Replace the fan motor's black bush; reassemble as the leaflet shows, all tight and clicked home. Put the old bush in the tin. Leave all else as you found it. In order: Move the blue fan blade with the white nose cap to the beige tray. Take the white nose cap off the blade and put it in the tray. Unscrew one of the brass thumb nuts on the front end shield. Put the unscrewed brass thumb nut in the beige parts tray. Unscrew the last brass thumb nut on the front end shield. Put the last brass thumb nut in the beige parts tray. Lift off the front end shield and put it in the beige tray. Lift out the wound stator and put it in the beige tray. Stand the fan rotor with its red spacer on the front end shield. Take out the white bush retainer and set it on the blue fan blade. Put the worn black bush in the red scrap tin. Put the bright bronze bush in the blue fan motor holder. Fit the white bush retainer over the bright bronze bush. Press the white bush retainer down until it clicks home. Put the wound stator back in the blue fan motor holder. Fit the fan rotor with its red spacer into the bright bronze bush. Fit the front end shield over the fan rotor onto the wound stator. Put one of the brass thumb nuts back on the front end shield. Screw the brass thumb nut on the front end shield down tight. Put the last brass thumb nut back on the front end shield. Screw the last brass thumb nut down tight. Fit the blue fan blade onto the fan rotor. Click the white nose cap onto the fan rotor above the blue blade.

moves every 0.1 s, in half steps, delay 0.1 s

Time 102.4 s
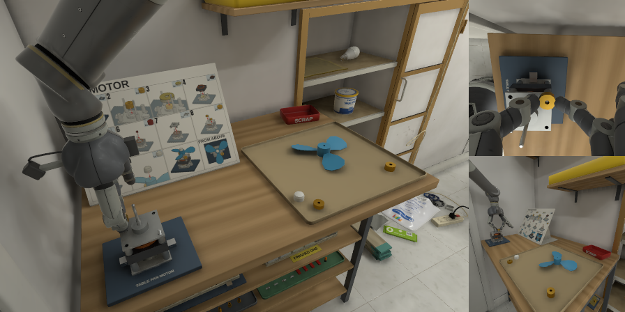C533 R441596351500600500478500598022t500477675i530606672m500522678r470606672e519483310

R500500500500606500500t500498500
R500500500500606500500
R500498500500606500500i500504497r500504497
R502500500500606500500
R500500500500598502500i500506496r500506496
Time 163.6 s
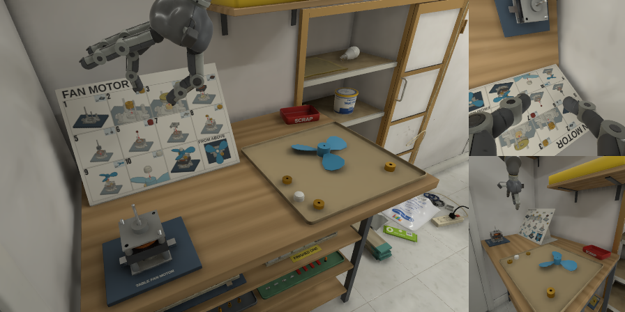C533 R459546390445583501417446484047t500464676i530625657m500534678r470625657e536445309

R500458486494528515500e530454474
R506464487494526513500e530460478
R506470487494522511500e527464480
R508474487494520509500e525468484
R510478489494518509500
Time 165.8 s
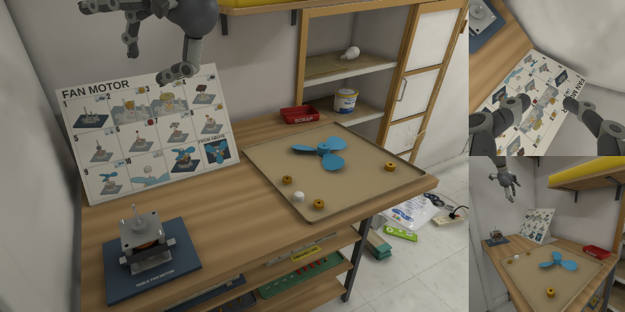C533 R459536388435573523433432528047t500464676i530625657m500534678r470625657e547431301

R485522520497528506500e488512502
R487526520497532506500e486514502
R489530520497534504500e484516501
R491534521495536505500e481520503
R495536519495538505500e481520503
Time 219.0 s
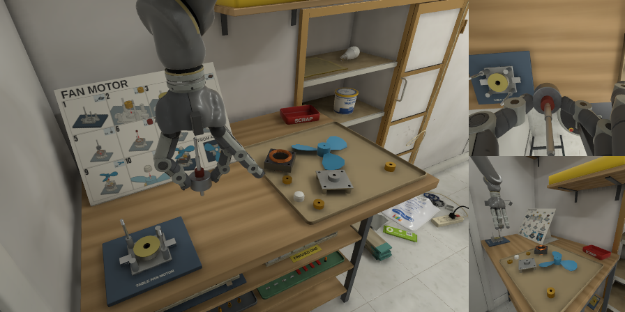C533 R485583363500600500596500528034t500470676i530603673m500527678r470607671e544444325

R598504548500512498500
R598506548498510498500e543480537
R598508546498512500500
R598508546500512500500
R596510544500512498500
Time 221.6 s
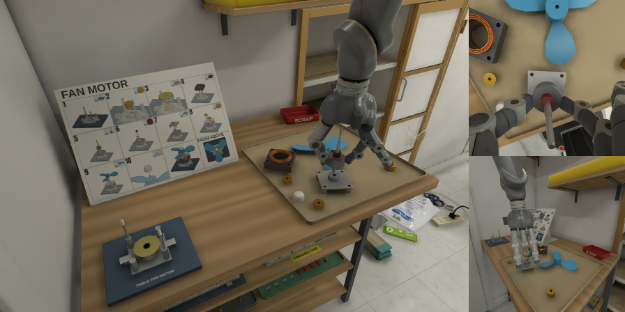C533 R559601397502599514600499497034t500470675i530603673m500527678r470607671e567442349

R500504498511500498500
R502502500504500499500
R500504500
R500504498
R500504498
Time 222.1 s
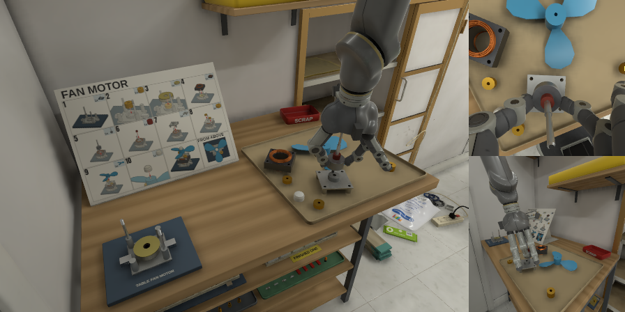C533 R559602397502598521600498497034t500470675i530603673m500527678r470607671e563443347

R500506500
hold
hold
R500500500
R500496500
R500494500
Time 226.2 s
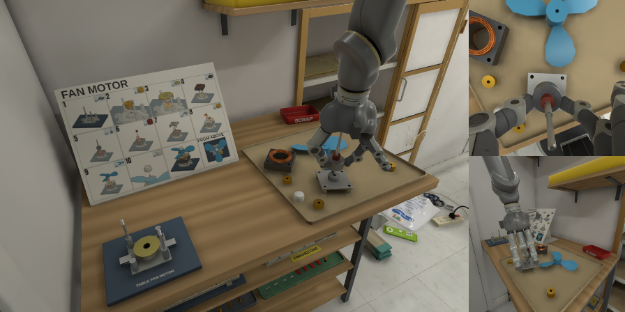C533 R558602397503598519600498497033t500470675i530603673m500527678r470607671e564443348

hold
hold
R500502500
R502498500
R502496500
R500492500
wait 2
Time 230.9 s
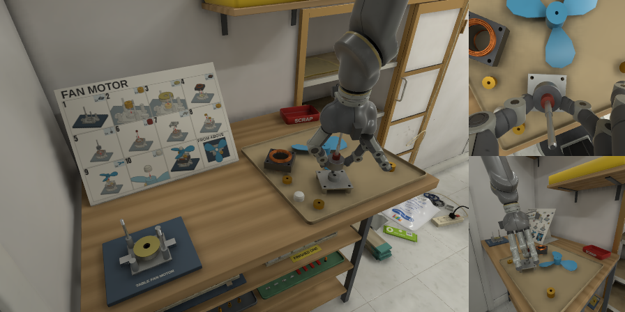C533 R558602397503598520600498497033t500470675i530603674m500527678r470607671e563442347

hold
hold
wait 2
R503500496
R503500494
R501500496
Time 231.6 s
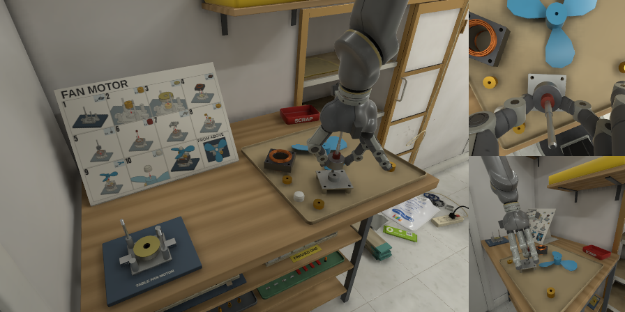C533 R559602397503598520600498497033t500470675i530603674m500527678r470607671e564442347

R498502498
R500504498
R500504498
R500506500498500500500
R500508500
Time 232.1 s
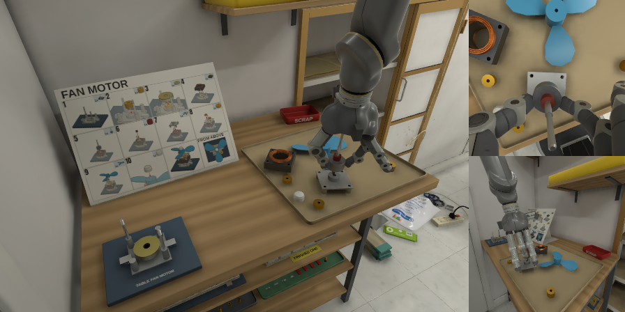C533 R558603396503598520600498497033t500470675i530603674m500527678r470607671e563443347

hold
hold
R502504500
R502500500
R500496500
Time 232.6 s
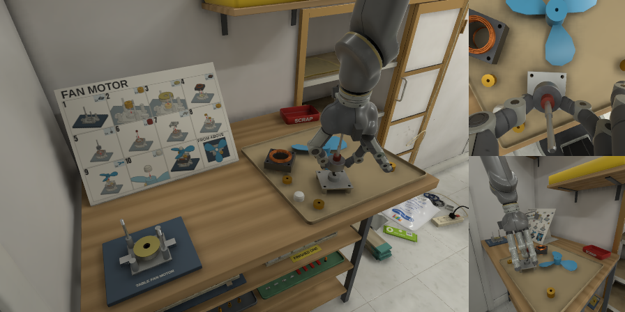C533 R558602396503598520600498497033t500470675i530603674m500527678r470607671e563443347

R500494500
R500494500498500500500
R500496498494500499500
R500496498490500500500
R502496500488500500500
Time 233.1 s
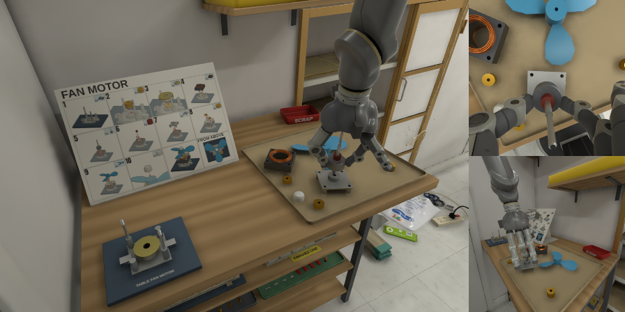C533 R558602396503599516600497497033t500470675i530603674m500527678r470607671e565442348

R502496500492500501500
R500498498494500499500
hold
hold
hold
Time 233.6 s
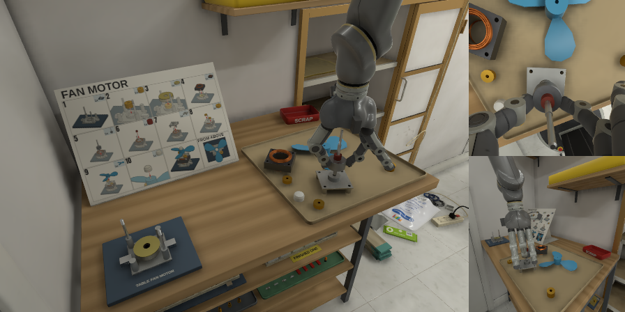C533 R559602395504599510600497498033t500470675i530603674m500527678r470607671e567443349

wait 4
R500500500
hold
hold
hold
R500498498502500500500
R500498498504500501500
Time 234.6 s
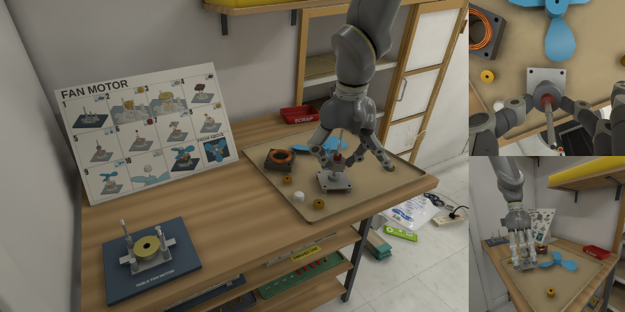C533 R559602396503599510600497497033t500470675i530603674m500527678r470607671e567443349

R500498500504500499500
R500500500
R500502498502500500500
R500504498
R500504500
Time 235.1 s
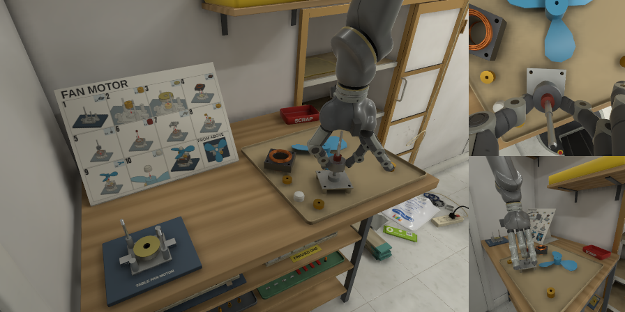C533 R559602395504599513600497497033t500470675i530603674m500527678r470607671e565443349

R500504500
hold
hold
hold
R500504500
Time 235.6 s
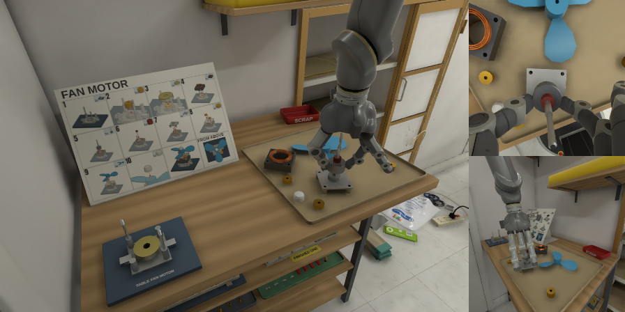C533 R559603395504599513600497497033t500470675i530603674m500527678r470607671e565444349

R500510500
R500512500
R500508500
hold
hold
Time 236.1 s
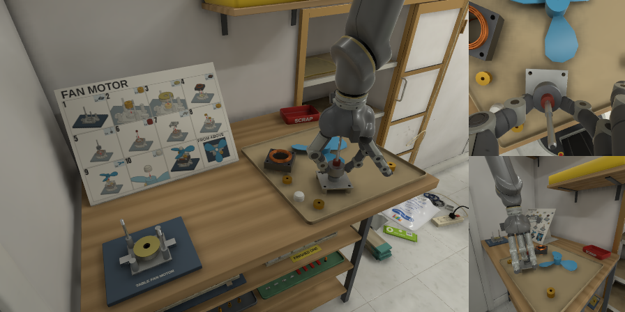C533 R559606395504599513600497497033t500470675i530603674m500527678r470607671e565445350

hold
R500500500t500511497i500503498m500481494r500501500
Rt500499500i500501500m500499500
R500498500t500498500m500501500
R500492500t500498500m500502500r500501500
R500480500t500497500m500503500r500498502
R500466500t500492500i500506496m500508500r500504498e514474486
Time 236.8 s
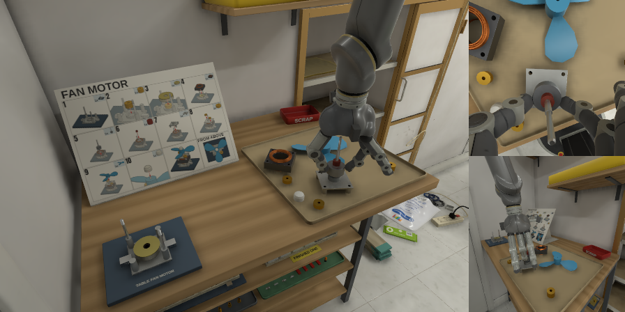C533 R558604395504599513600497497039t500467676i530603673m500530678r470608670e565444349

R500448498t500483500i500513491m500517500r500510493
R500432498498498500500t500477500m500523500r500508494
R492424497498488500500t500480500i500512491m500520500r500513490
R481424491498476500500i500510491
R457434479496464499500t500493500i500509493r500509493
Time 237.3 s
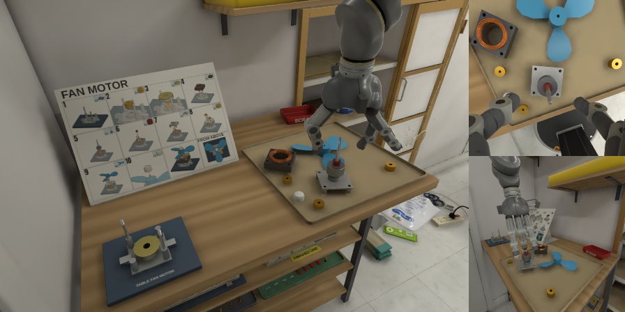C533 R557585394502599513600497507086t500445676i530618663m500554678r470618663e572431340

R430448469496458499500r500505495
R413464462496454499500i500504497r500504496
R407476459496452499500r500504496
R405486459496452499500r500503497e487502492
R404494456496452499500
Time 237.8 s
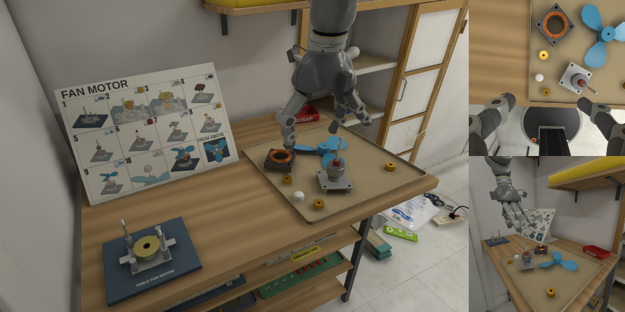C533 R533576384498599510587497549091t500442676i530625657m500556678r470620661e571427332

R404500456496452499500r500503497
R402504456496452499500r500503497
R404506456496452499500r500506494
R404508456498452500500
R404512456498452500500
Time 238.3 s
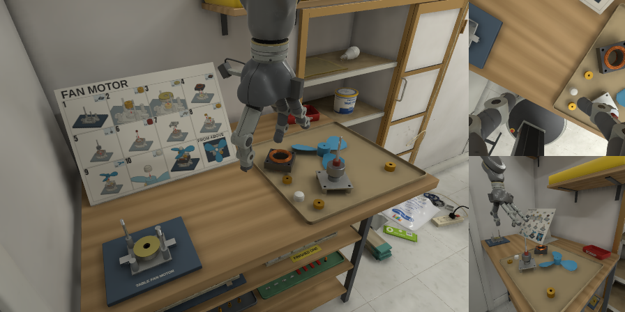C533 R506577372496600505555498584091t500442676i530625657m500556678r470618662e561432332

R404514456496452499500
R403516458498452498500
R406516457498452498500e456546507
R406518455498452498500
R405522459498454500500
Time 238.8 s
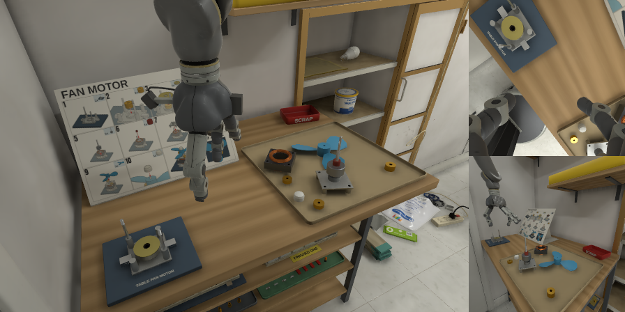C533 R479581360498600501511499599091t500442676i530625657m500556678r470619662e549445333

R407526459500454500500
R411526459500454498500
R423524465500460498500
R434524471500466500500
R451524478500474500500
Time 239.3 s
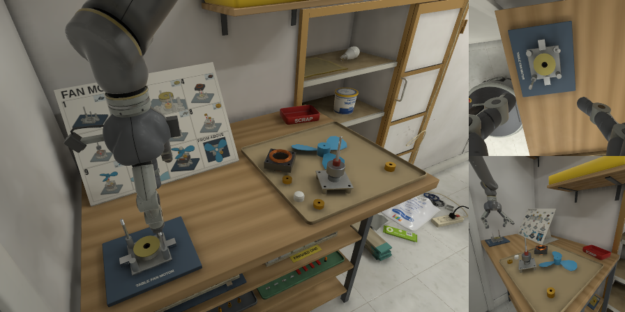C533 R456588350500600500470500596091t500442676i530625657m500556678r470619662e535462331

R464522482500480500500
R478518488500486500500
R489512494500490502500
R496506499
hold
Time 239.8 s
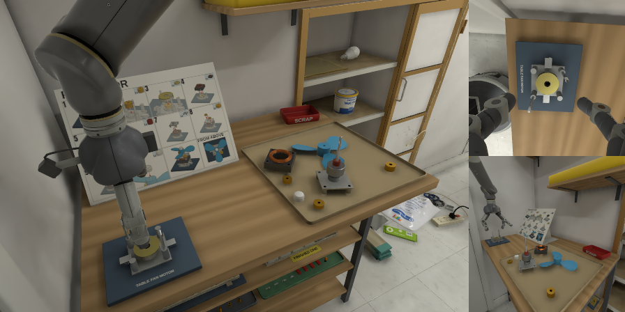C533 R451593347500600500458500591091t500442676i530625657m500556678r470619662e531469330

hold
hold
R500508500t500504500m500495500
R500518500
R500530500
R502540500t500505500m500495500
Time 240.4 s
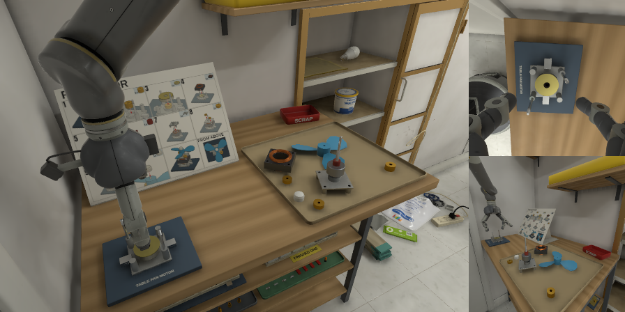C533 R450596347500600500459500591085t500444676i530625657m500552678r470619662e530472330

R502550500m500495500
R500552502502500500500t500505500m500495500
R500550500t500505500m500495500
R500544500t500505500m500495500
R502534500t500505500m500495500
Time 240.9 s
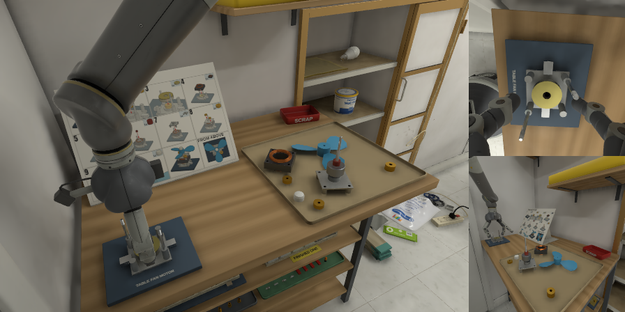C533 R450609347500600500459500591073t500450676i530625657m500546678r470619662e527481330

R502522500t500505500m500495500
R500510500t500505500m500495500
Rt500505500m500495500
Rt500505500m500495500
Rt500505500m500494500
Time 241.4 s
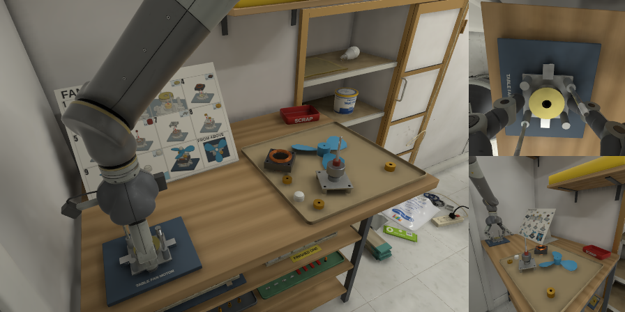C533 R451613347500600500459500591060t500456676i530625657m500539678r470619662e527483330

Rt500505500m500494500
Rt500505500m500494500
Rt500505500m500499500
Rt500505500
Rt500506499m500489497r500505495
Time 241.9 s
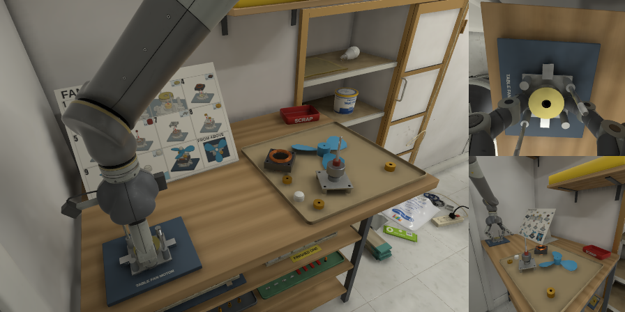C533 R451613347500600500459500591049t500463676i530625657m500535679r470619662e527483330

Rt500518495i500496503m500468489r500502498
Rt500530489i500493506m500452478r500499501
Rt500534487i500492507m500449475r500495504
Rt500534487i500492506m500449475r500494504
Ri500492506r500494505
R500496500i500492506r500494504
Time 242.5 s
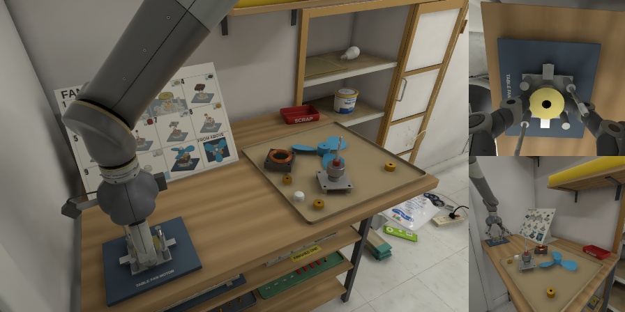C533 R451614347500600500459500591045t500465675i530615665m500533678r470612667e527483330

R500492500i500492505r500492505
R500490500i500492505
R500492500i500496503
R502496500i500495503r500496502
R500496500r500496502
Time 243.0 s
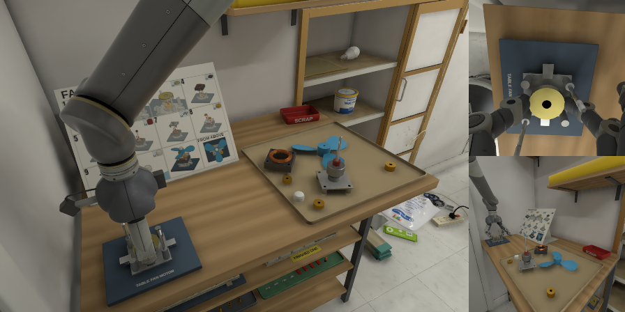C533 R451612347500600500459500591045t500465675i530607671m500533678r470604672e527482330

R500494500i500501499r500496502
R502494500r500496502
R502494500
R500494500
Rr500497501
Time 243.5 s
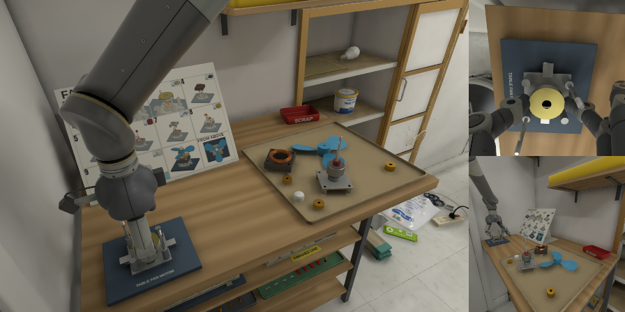C533 R451611347500600500459500591045t500465675i530602674m500533678r470599675e527481330

R500498500
hold
Rr500498501
hold
R500492500
R500484500
R502468500e507480507
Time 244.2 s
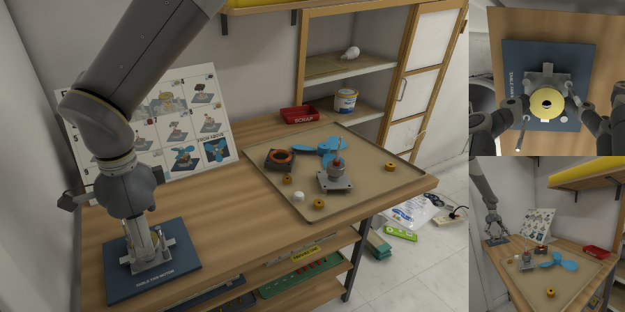C533 R450609347500600500459500591045t500465675i530603674m500533678r470595677e527481330

R504454501
R507440507500504500500
R516434513498506500500
R538436528498508500500
R559448546500510500500
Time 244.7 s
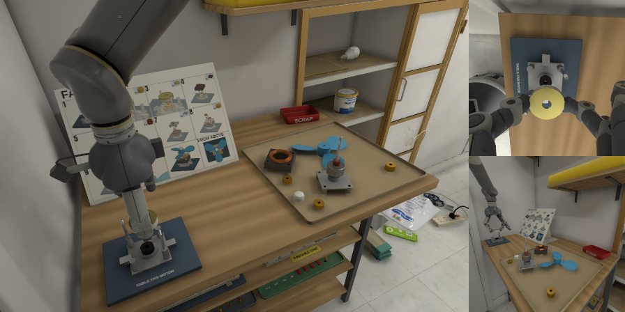C533 R455593351499600500462500593045t500465675i530603674m500533678r470595677e534466332

R573462560500512498500
R581474564498512498500
R583482566498512500500
R585488566500512500500
R585494566500512498500
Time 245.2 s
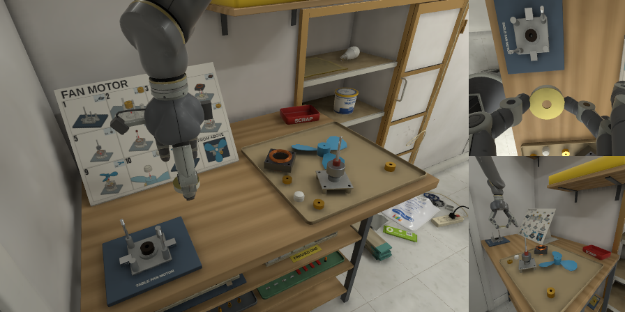C533 R477586368499600500473499596045t500465675i530603674m500533678r470595677e548452341

R583498566500512498500e547480534
R583500566500510498500
R585502566500510498500
R583504566500512500500
R583506566500512500500
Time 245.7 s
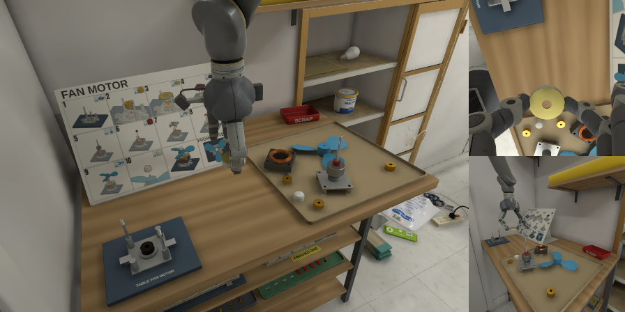C533 R500586386500600501484499599045t500465675i530603674m500533678r470595677e561448349

R583508566500512498500
R585510566500512498500
R583512566500512500500
R583512566500512500500
R583514566500512500500e549510534
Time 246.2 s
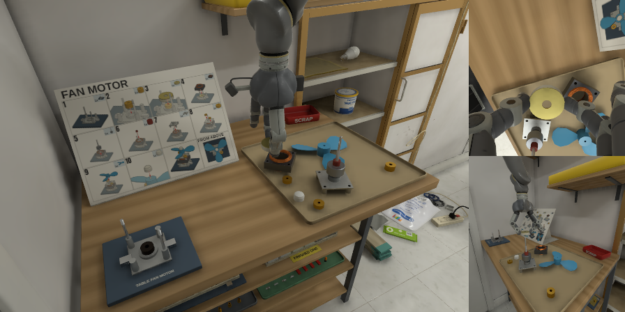C533 R523589404500600501495499600045t500465675i530603674m500533678r470595677e572448357

R583516566500512500500
R583518564500512500500
R581518564502512500500
R579520563502512500500
R577522561500510500500
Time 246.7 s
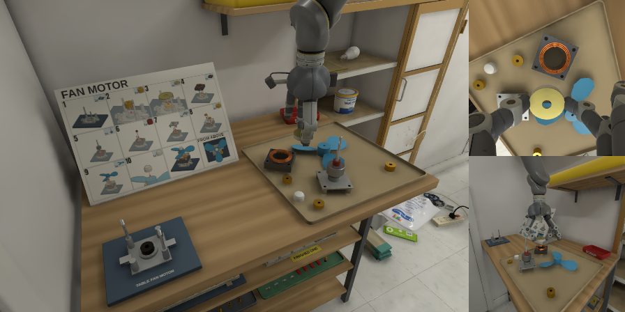C533 R544594420500600501506499600045t500465675i530603674m500533678r470595677e583451365

R568522553500508500500
R558522546502508500500
R543520535502508500500
R532518525502506500500
R520516517
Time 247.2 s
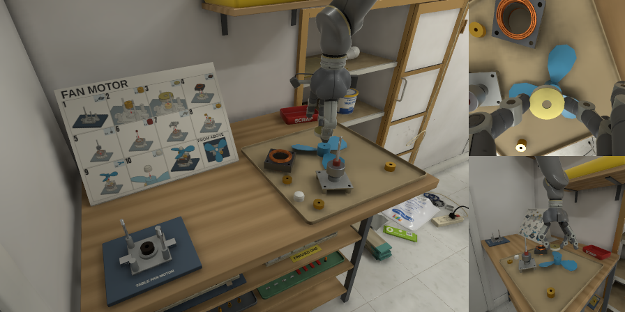C533 R561600433500600501514499599045t500465675i530603673m500533678r470595677e592460372

R511512508500502498500
R504506501
hold
hold
hold
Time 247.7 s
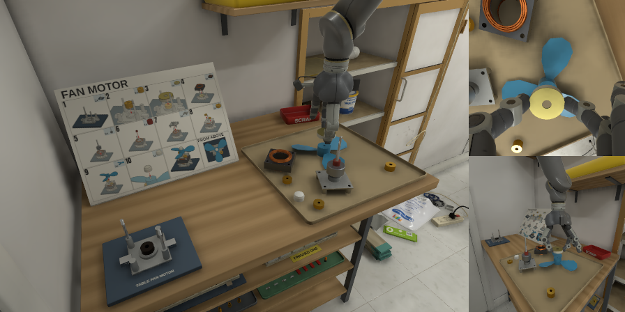C533 R562602434501600501515499599045t500465675i530603673m500533678r470595677e592461373

R500508502
R500518502500502500500
R500528500
R500532500500502500500
R500530500
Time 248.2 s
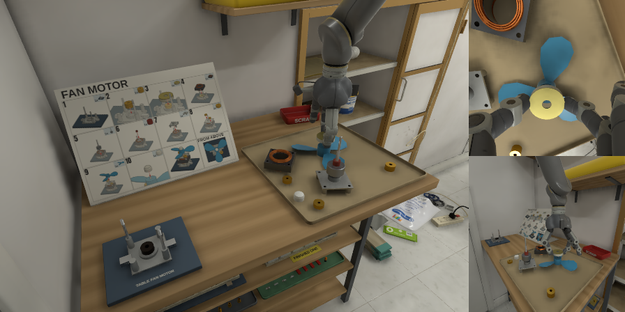C533 R562608435501600501516499599045t500465675i530603673m500533678r470595677e591465374

R500522500
R500512500
R500506500
hold
hold
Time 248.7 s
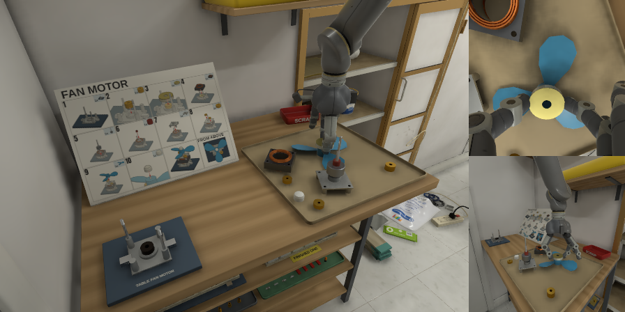C533 R562611435501600501516499599045t500465675i530603673m500533678r470595677e591468375

Rt500526492i500504498m500460484
R500500500500502500500t500509498i500502499m500485497
R500496500t500499500i500501500m500501500
R498492500500500500500t500498500i500498501m500502500
R496484497500498500500t500497500m500502500e511488498
R493474495t500496500i500498501m500503500e509482495
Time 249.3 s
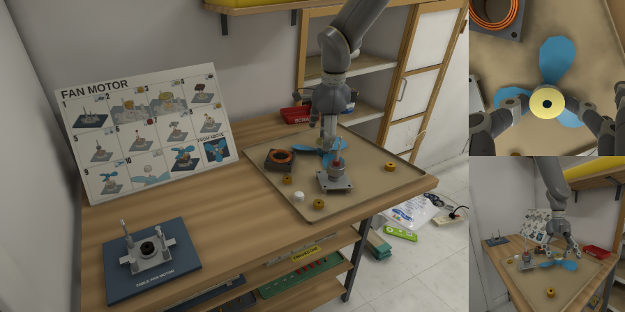C533 R562609434501600501517499599050t500462675i530603673m500536678r470595677e591466375

R480470483500496500500t500489500i500511493m500510499r500515492e494472487
R459474467500492500500i500514491r500522487
R439476452500490500500t500494500m500506499r500523486
R427476440500488500500i500508494m500502500r500515489
R419478436500488500500i500505496r500510492
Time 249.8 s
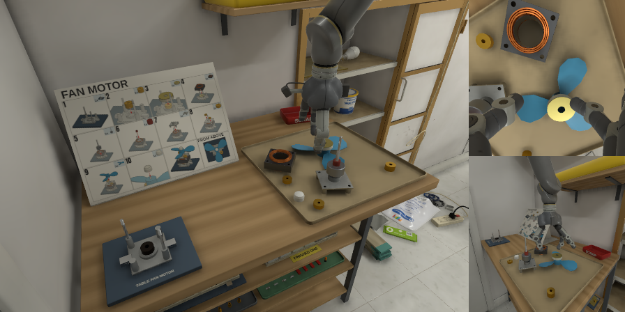C533 R549602424500600502509498600068t500453675i530614666m500545678r470618663e585458369

R415480434500488500500i500505496r500506495
R416482432498486500500i500505496r500505496
R416482432498486500500i500505496
R416482432500488500500i500505496
R416484432500488500500i500505495
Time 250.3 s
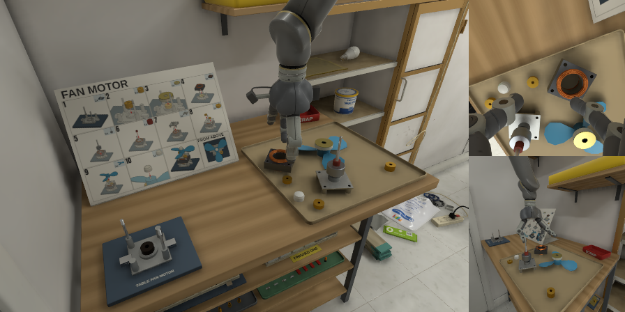C533 R526597406500600502497498600068t500453675i530621661m500545678r470625657e571452360

R415486434500488500500
R415488434500486500500i500504496e460498471
R416488432500486500500
R418488432500488500500
R414488431500488500500
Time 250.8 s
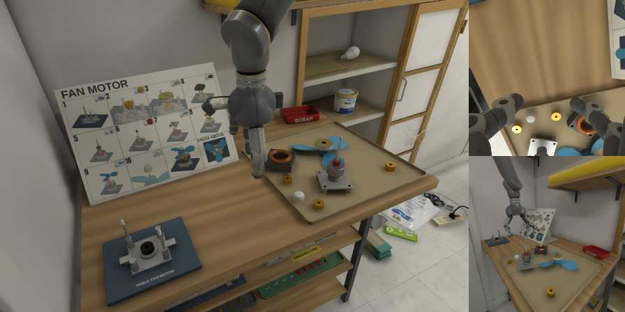C533 R502593387500600502484498599068t500453675i530621660m500545678r470625657e559451351

R414490431500486500500i500505496
R416492432500486502500
R416492432500488502500
R415492434500488500500i500501499
R415494434500486500500
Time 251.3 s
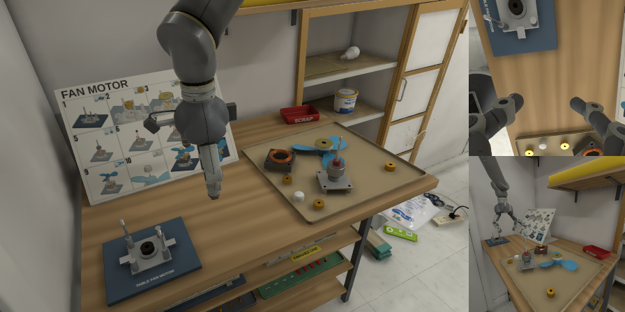C533 R480591370499600502474498596068t500453675i530625656m500545678r470625657e548453343

R416496432500486500500
R419496434500488502500
R428500442502490502500
R437502451502490502500
R452506460500492500500e476530484
